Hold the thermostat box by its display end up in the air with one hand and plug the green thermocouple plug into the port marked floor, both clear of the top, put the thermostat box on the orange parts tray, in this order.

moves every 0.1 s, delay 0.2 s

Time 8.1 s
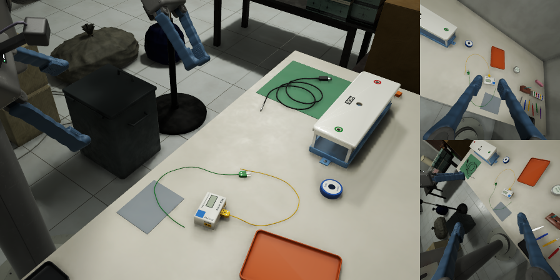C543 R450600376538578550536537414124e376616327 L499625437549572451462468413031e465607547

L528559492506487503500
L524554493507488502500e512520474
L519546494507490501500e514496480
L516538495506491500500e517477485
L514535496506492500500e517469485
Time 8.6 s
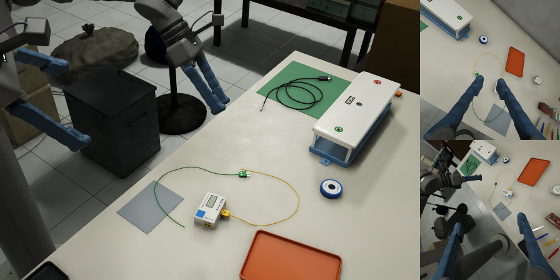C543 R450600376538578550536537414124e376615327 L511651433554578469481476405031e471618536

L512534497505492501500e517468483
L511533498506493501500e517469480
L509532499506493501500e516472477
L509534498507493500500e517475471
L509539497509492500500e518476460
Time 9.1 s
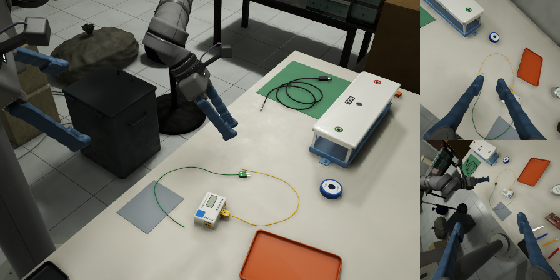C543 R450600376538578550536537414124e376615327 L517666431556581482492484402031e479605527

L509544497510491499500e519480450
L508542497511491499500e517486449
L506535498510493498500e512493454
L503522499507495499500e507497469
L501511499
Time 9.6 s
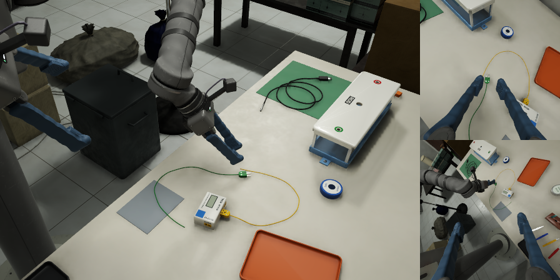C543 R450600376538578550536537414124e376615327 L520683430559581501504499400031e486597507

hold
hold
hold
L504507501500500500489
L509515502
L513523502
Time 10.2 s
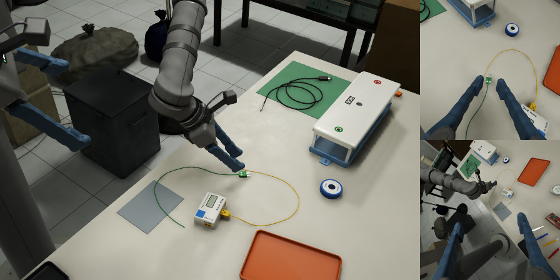C543 R450600376538578550536537414124e376616327 L521685430559581504506500400031e487597503

L512525501e500509495
L508522501e500507495
L505517501e500504496
L502510500499500500500e500503498
hold
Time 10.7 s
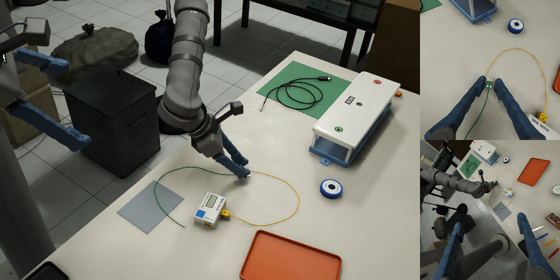C543 R450600376538578550536537414124e376616327 L525695431559581504506500400020e487601501

hold
hold
L500501500500500500480
hold
hold
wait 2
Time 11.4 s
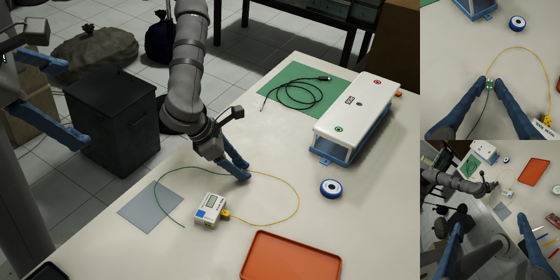C543 R450600376538578550536537414124e376616327 L525696431559581504506500400016e487602501

hold
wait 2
L495495501500497500500
L488491501500492500500
L481489502500486500500
L475491503500481500500
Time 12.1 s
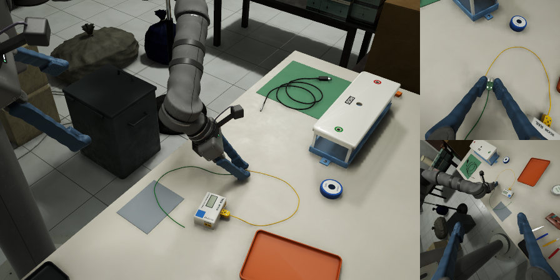C543 R450600376538578550536537414124e376616327 L524695431559581505509500400014e487601500

L472494504500479500500
L470496504501478500500e502493470
L469498504501478500500e502491467
L469500504501477500500e501493468
L469502505501477501500e500500472
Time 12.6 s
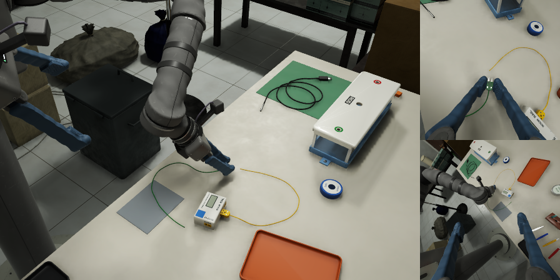C543 R450600376538578550536537414124e376615327 L512692432555581522539499408014e488599490

L470504504500478501500e499501474
L473505503500480500500e499500476
L477507503500484500500e498502480
L484508502500488500500
L489509502500492501500
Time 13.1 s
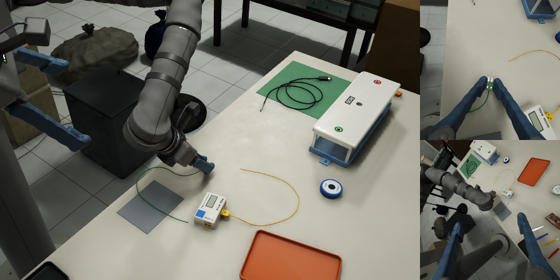C543 R450600376538578550536537414124e376615327 L499693434545581538566499425014e488599479

hold
hold
L499501500
hold
hold
L500500500500500500526
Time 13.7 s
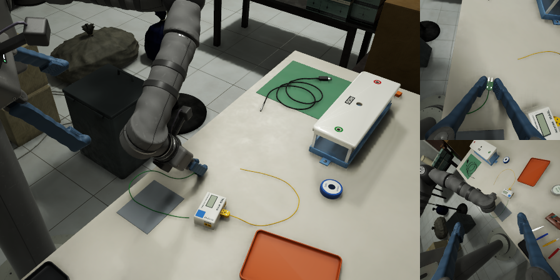C543 R450600376538578550536537414124e376616327 L496696435542581541571500430014e487601477

hold
hold
hold
hold
hold
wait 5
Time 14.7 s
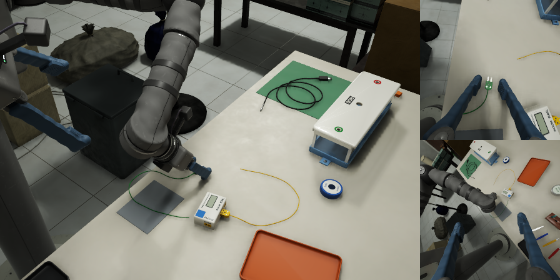C543 R450600376538578550536537414124e376616327 L496695434542581541571499430040e487600477

hold
R506509506498498499460 L499494501500500500526
R512518512496496498460e501503502 L499486500499500500500
R520531520495494497460e501506503 L501477496495499501500
R524539524494493495460e503512507 L503473494490498503500
R526544528494492494460 L505474491486496505500
R526545530495492493460 L507478492483496507500
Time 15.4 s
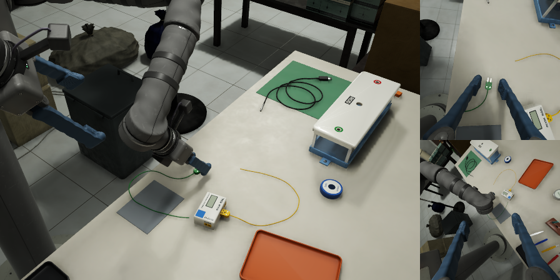C543 R457612383538580548544530415077e377617328 L496688433539585536572496431061e488596481

R524543528496493493465 L508483490481496508500
R523541526497494493500 L509487489480496509500
R521538524498495494500e502523515 L509490489481495510500
R519537523499495494500e500521513 L509492489481495511500
R518535523499496494500 L509494488481496511500
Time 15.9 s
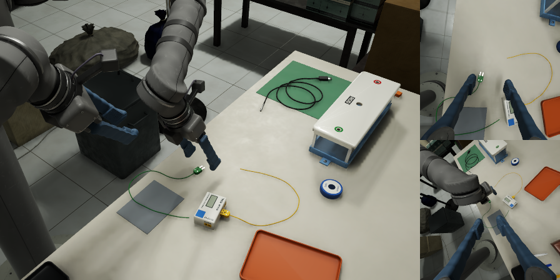C543 R467629394540579547554521419031e380628336 L500681429527595515577488438066e488597500

R517534523499496493500 L509496488481496511500
R517535523500496493500 L510498488482496512500
R517536522501496492500 L510499488482495513500
R517537523501496492500e495526516 L510499487482495513500
R517538524501497492500e493525515 L509500487483495513500
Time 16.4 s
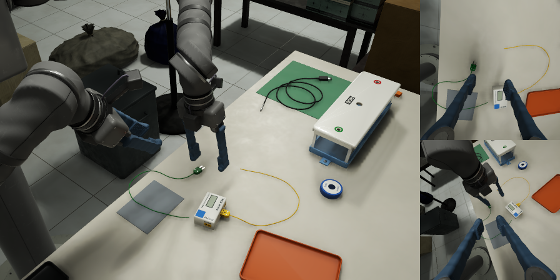C543 R475644404544575549562515423031e380639343 L504680423509599489584487447066e485601512

R517541526502497491500 L509500486483495514500
R518543527503497490500 L509501486484495514500
R519547529503497489500 L509501486485495514500
R519549530504498488500 L508502487486495513500
R519549532504498487500 L506502489489495511500
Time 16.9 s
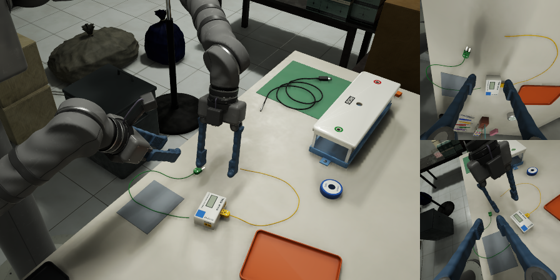C543 R483665417552566555568507427031e377651353 L508680417488592463590495457066e483607516

R517547530505499487500e484535540 L505502493492496508500
R514539525504499489500e487528535 L503501495495498505500
R510530518503500492500
R506517510502500495500
hold
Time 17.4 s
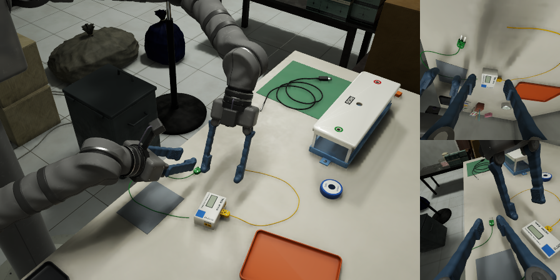C543 R490682428559554559570501429031e372664368 L510680414481587454592500461066e482610516

hold
hold
R505507504501501498495 L498509496
R510515508502501497500 L496518491500499500500
R513523512503500496500 L493528486
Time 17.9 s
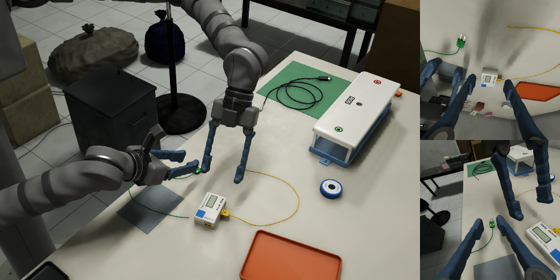C543 R491684429561552560570500429031e371665370 L510681414481587454592500461066e482610516

R514524512504500496500 L493531484
R510523509 L493529485
R506517506 L495523487
R502510503 L497514493
hold
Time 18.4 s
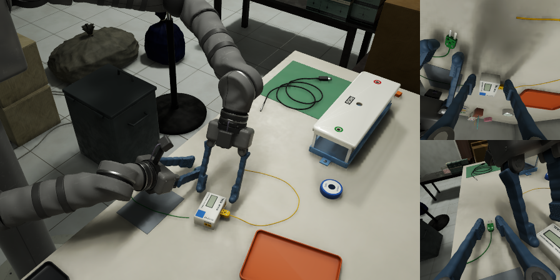C543 R496694434563546562570500429026e372667377 L507693407481587454592500462066e483616510

hold
R500501500
hold
R500501500500500500490 L500500500500500500460
R500501500500500500490 L500500500500500500460
R500501500500500500490 L500500500500500500460
hold
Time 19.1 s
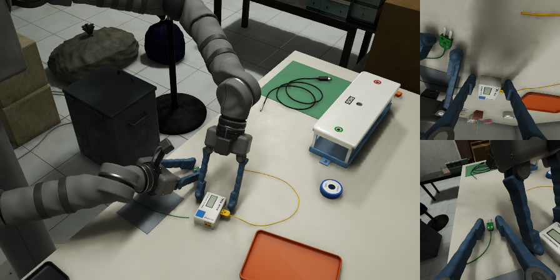C543 R496695434564546562570500428026e372667378 L506694407481587454592500462066e483617509

L500500500500500501460
R500501500500500500483 L500500500500500501490
L500500499500500500490
L500500500500500500490
hold
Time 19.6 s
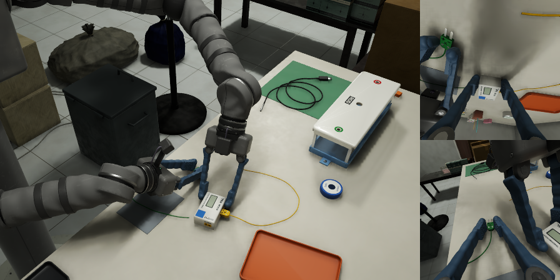C543 R496695434564546562570500428016e372667378 L506694407481586454593500462049e483617509

L500500500
hold
hold
R497492498499500500500 L503491501499501500500
R494483493 L507481504499502500500
R488473483498499500500 L515471509498505500500
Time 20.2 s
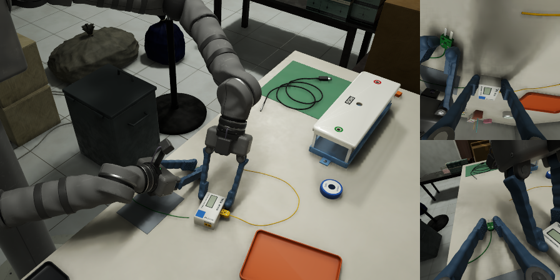C543 R496695434563546562570500428014e372667377 L506694407481586454592500462049e483617509

R483469472497498501500e491497470 L520468515497508500500
R481468463496497501500 L521469520495510500500
R481469457495496501500 L517473524495511500500
R485471453495496501500 L509479528495512500500
R492472452495496501500 L501484531495513501500
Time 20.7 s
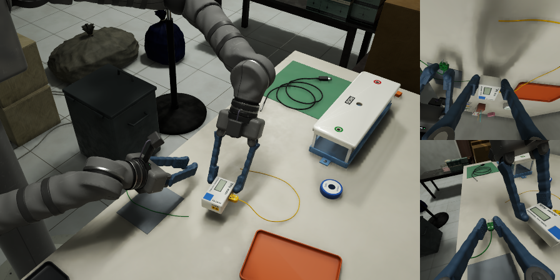C543 R489683424562550561571497430014e368665364 L513682412476584452588498453049e483612513

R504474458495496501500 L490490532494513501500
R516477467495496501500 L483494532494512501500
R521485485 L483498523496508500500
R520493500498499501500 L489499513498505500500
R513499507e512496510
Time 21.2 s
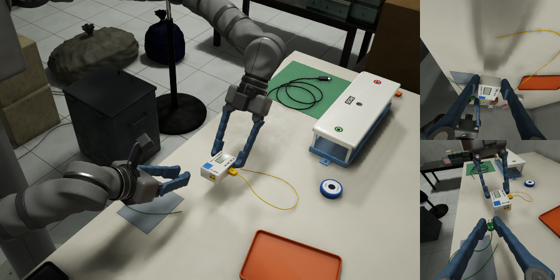C543 R491671405558555560575493435014e373654352 L510677427466580450577493437049e480610523

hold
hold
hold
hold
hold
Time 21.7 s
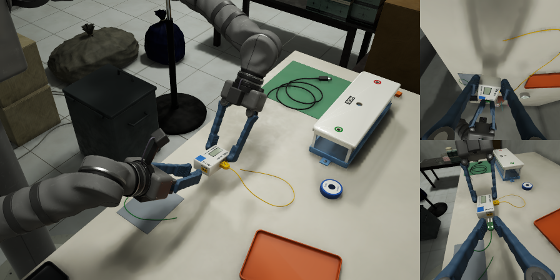C543 R494671407557556560575493435014e376653354 L509677428465580451576493435049e480609523

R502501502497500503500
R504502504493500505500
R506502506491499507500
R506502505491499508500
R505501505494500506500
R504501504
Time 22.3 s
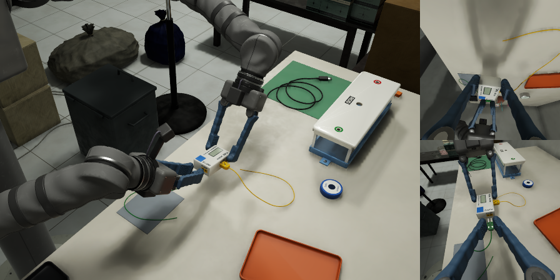C543 R496672408553565555576493436014e382647354 L509677428465580451576493435049e480609523

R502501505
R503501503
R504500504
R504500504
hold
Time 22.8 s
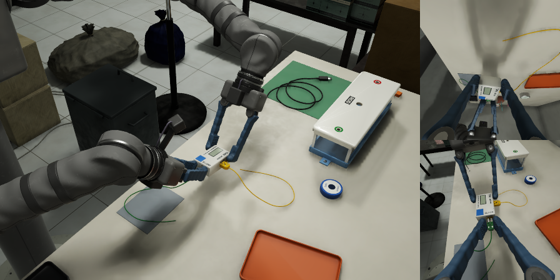C543 R497672410551568553576493436014e385645356 L509677428465580451576493435049e480609523

hold
hold
R503500504
R506500508
R508500510
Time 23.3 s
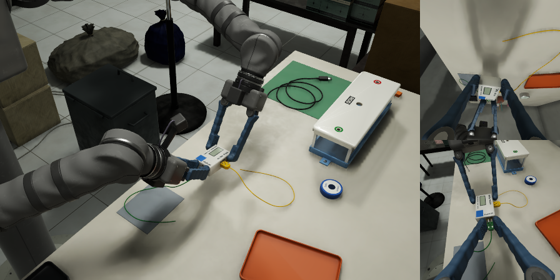C543 R498672411551568553576493435014e385644356 L510677428466580451576493436049e480609524

R508501511
R508501511
R508501511
R506501509
R504500507 L494499495499501501500
